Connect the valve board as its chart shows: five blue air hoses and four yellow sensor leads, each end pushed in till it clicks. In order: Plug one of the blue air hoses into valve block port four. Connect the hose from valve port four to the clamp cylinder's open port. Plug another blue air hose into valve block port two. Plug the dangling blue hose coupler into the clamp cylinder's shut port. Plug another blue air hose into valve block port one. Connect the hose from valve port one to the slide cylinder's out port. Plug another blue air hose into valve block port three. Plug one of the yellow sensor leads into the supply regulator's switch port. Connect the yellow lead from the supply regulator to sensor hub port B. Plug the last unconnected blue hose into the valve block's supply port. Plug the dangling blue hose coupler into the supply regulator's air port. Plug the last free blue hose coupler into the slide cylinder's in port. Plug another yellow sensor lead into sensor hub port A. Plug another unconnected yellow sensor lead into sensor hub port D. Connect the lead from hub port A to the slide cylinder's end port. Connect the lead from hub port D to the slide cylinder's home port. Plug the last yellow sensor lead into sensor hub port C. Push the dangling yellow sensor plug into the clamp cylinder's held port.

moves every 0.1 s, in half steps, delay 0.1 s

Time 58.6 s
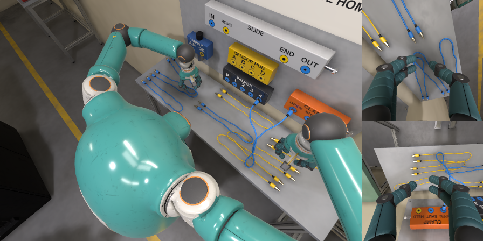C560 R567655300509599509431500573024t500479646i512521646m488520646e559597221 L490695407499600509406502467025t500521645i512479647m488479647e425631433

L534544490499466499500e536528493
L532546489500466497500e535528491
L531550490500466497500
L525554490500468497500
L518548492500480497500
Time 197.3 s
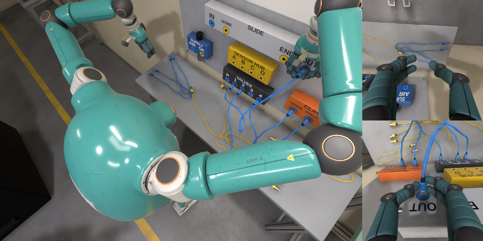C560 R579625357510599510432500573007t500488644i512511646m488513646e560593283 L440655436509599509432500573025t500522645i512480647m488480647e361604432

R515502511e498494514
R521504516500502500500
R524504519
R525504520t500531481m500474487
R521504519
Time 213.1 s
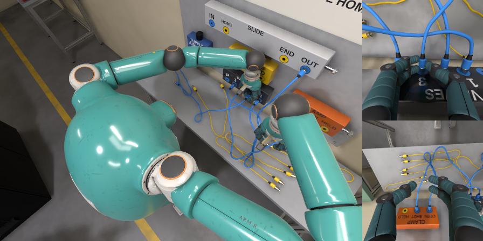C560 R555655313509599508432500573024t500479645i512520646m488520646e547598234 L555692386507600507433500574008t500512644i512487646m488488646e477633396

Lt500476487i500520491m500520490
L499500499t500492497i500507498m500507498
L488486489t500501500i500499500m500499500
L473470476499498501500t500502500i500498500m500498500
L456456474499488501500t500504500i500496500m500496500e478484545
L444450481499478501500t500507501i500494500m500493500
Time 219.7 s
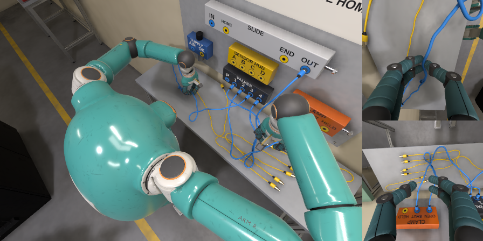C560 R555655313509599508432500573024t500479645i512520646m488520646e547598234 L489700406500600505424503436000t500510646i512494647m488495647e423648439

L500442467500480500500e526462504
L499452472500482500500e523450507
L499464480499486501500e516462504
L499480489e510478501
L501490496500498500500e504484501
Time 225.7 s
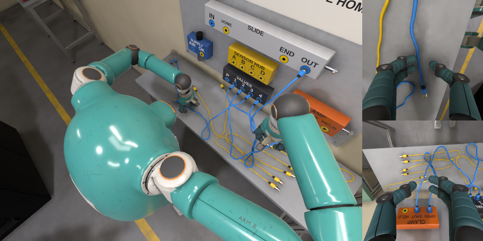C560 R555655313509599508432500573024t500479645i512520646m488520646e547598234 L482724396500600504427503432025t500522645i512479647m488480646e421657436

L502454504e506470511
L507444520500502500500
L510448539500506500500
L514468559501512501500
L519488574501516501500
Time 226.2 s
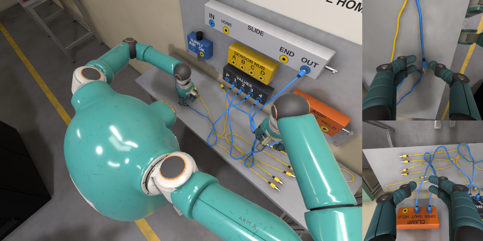C560 R555655313509599508432500573024t500479645i512520646m488520646e547598234 L484712404500600505424503435025t500522645i512479647m488479646e420648440

L521500578501518501500
L521504578500518500500
L521508578500518500500
L519510574501518501500
L514512562503514500500
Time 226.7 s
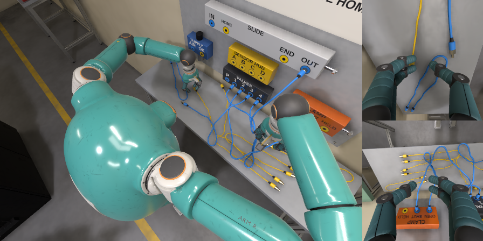C560 R555655313509599508432500573024t500479645i512520646m488520646e547598234 L490714425499600505414502449025t500522645i512479647m488479646e419645442

L512512543
L505508524501502499500
L502504510500502500500
L500502503
hold
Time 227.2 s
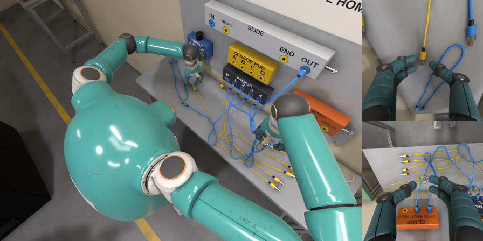C560 R555655313509599508432500573024t500479645i512520646m488520646e547598234 L492716432500600505412502452025t500522645i512479647m488479646e419645441

hold
L501516499501506499500
L501532499500510500500
L500538500500508500500
L500534500500504500500
L500530500
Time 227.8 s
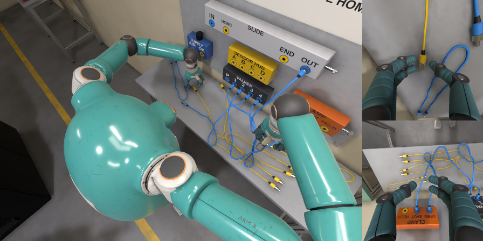C560 R555655313509599508432500573024t500479645i512520646m488520646e547598234 L492722432501600505410503457025t500522645i512479647m488479646e420649440

L500522500
L500514500
L500510500
hold
L500510500t500496500i500505500m500505500
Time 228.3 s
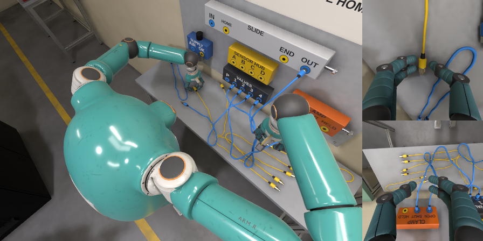C560 R555655313509599508432500573024t500479645i512520646m488520646e547597234 L492725432500600505410502457025t500522645i512479647m488479646e420650440

hold
Li500505500
Lt500496500i500505500m500505500
L500510500i500505500m500505500
Lt500496501i500505500m500505500
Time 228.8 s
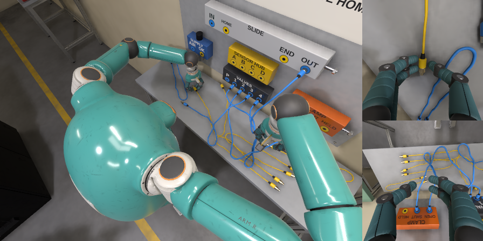C560 R555655313509599508432500573024t500479645i512520646m488520646e547598234 L492725431500600505410502457017t500519645i512484647m488485647e420650440

Li500505500m500505500
Lt500501501i500505500m500502500
Lt500497499i500503499m500503499
Lt500490496i500508496m500508496
Lt500482492i500512494m500513494
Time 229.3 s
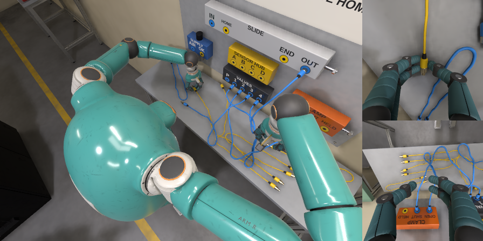C560 R555655313509599508432500573024t500479645i512520646m488520646e547598234 L492725431500600505410502457013t500518645i512488647m488489647e420650440

Lt500481492i500513494m500514494
L501506501
L501502501
L500496500
L500488500e499486504
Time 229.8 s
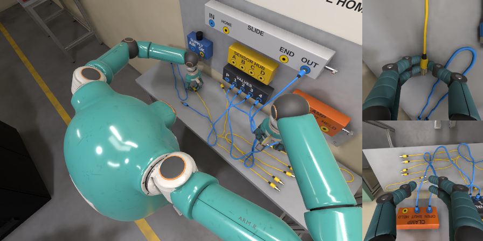C560 R555655313509599508432500573024t500479645i512520646m488520646e547598234 L492725431500600505410502457010t500516644i512489646m488490646e420650440

L500478500
L500470500
L500470500
L500472500
L500482500
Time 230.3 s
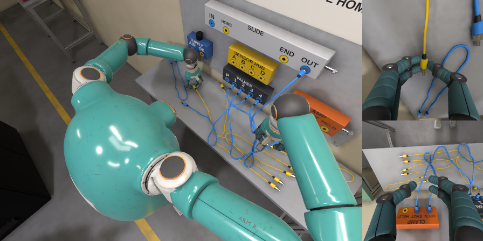C560 R555655313509599508432500573024t500479645i512520646m488520646e547597234 L492719431500600505410503457010t500516645i512489646m488490646e419646441

L500492500
hold
hold
hold
L500482500500510500500
L500462500501522501500
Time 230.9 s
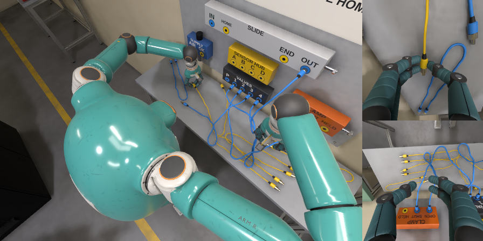C560 R555655313509599508432500573024t500479645i512520646m488520646e547598234 L492717431500600505409503458010t500516645i512489646m488490646e419644442

L499454501501530501500
L500458500499536501500
L500458500499538501500
L499456501501536501500
L499458501501536501500
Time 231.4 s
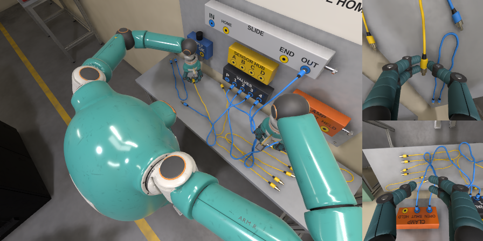C560 R555655313509599508432500573024t500479645i512520646m488520646e547598234 L492705432501600506401502487010t500516645i512489646m488490646e418637443

L499458501500538503500
L497458503500538503500
L499458501500538500500
L499456501500538500500
L499456501501538501500
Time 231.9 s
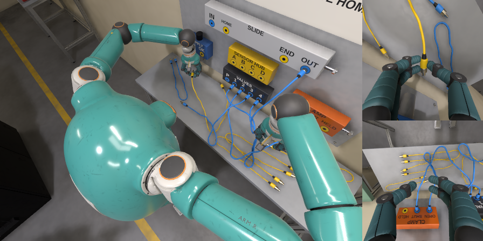C560 R555655313509599508432500573024t500479645i512520646m488520646e547598234 L492693432503600505403501523010t500516645i512489646m488490646e417631444

L500458503501536501500
L502458504501536501500
L503458506501538501500e499470501
L505458507501538501500
L509460511501536501500
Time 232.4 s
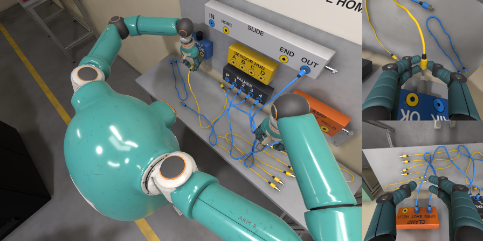C560 R555655313509599508432500573024t500479645i512520646m488520646e547598234 L492683433504600506415500552010t500516645i512489646m488490646e416625445

L514466518500536500500
L519478523500528500500
L524490524501516501500
L518496516501508501500
L509500508
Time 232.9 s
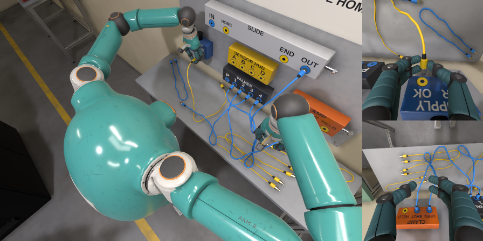C560 R555655313509599508432500573024t500479645i512520646m488520646e547598234 L497675438505600505433499574010t500516645i512489646m488490646e420622444

hold
L500500500
hold
hold
L506500505
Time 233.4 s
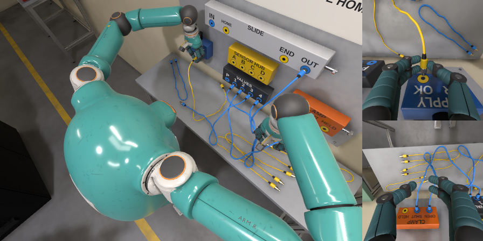C560 R555655313509599508432500573024t500479645i512520646m488520646e547598234 L497675439505600505433499574010t500516645i512489646m488490646e420622444

L509500511
L509502511
L509502508
L507504507
L507504507
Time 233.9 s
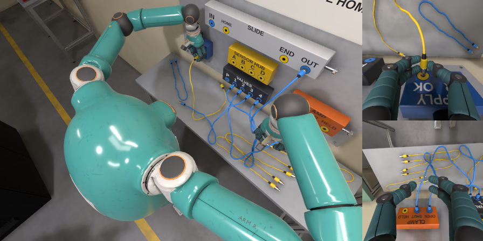C560 R555655313509599508432500573024t500479645i512520646m488520646e547598234 L500675441505600505433499574010t500516645i512489646m488490646e422622444

L507502507
L507500507
hold
hold
hold
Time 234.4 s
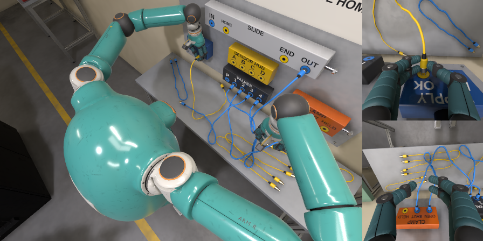C560 R555655313509599508432500573024t500479645i512520646m488520646e547598234 L501676442504600505433499574010t500516645i512489646m488490646e424622443

L505502507t500474486i500519491m500520490
L509502511t500468481i500524487m500525486
L512502514i500525487m500526486
L515500516t500468481
L518500519
L518500519i500526486
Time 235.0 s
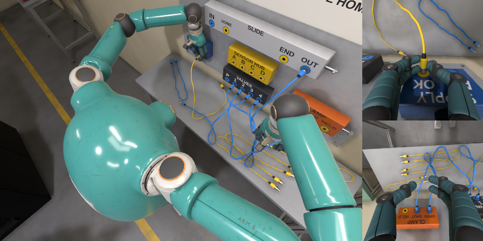C560 R555655313509599508432500573024t500479645i512520646m488520646e547598234 L502676443504600504433499574009t500515644i512489646m488490646e425623443

L515502516
hold
L515502516
hold
L509502511
L503502506501500496500
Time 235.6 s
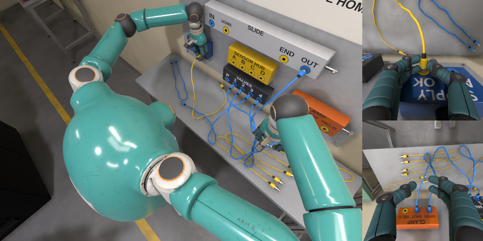C560 R554655313509599508432500573024t500479645i512520646m488520646e547598234 L502676444503600504433499574008t500515644i512489646m488490646e426623442

L500502503
L499500499
hold
hold
hold
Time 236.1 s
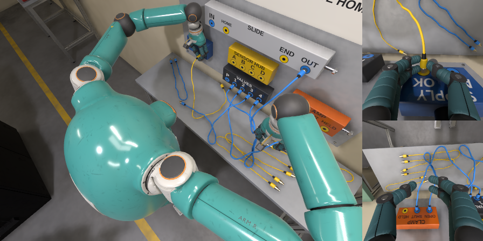C560 R555655313509599508432500573024t500479645i512520646m488520646e547598234 L502676443505600505433500574008t500515644i512489646m488490646e424623443

L501502501t500483492i500514494m500514494
L500500500t500501500i500501500m500501500
L491486489t500501500i500499500m500499500
L482472473t500502500i500497500m500497500
L489468444t500503500i500496500m500496500
L505478420i500492500m500492500e517484496
L523504415501502499500m500493500
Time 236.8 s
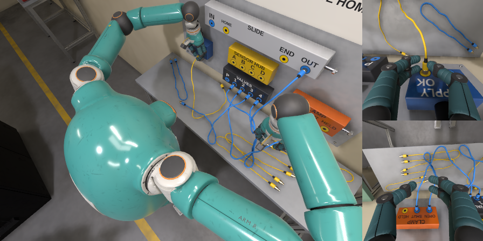C560 R555655313509599508432500573024t500479645i512520646m488520646e547598234 L500671435505600505433500574015t500519644i512486646m488487646e424620443

L532534423501506496500t500502501
L533560443502512486500i500497501m500497501
L529578459506518476500
L527586468507522471500
L530586473507524471500m500499500
